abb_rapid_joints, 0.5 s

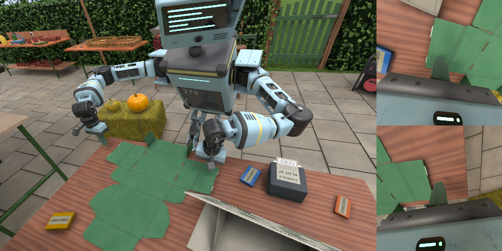R joints 123 59 -99 91 -84 81 -152, 539 -373 64, -1 8 -100, 6 -100 -8, 0. L joints 106 44 -77 104 84 -91 62, 509 195 63, 0 -9 -100, 5 -99 9, 0. Torso joints 369. Base. Camera 941 347 657, -70 -37 -62, -41 91 -9
T_ROB_R: MoveAbsJ [123.0,59.4,-99.4,91.3,-84.4,81.4,-152.4], vmax, fine, tool0;
T_ROB_R: g_MoveTo 0.0;
T_ROB_L: MoveAbsJ [106.3,43.5,-77.4,104.0,84.0,-91.3,62.2], vmax, fine, tool0;
T_ROB_L: g_MoveTo 0.0;
Set_torso [369.2];
Set_base [0.0,0.0,0.0];

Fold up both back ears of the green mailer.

T_ROB_R: MoveAbsJ [123.9,43.4,-101.3,73.1,-84.2,82.4,-154.5], vmax, fine, tool0;
T_ROB_L: MoveAbsJ [110.7,29.3,-80.1,81.3,82.3,-93.5,54.1], vmax, fine, tool0;
T_ROB_L: g_MoveTo 0.1;
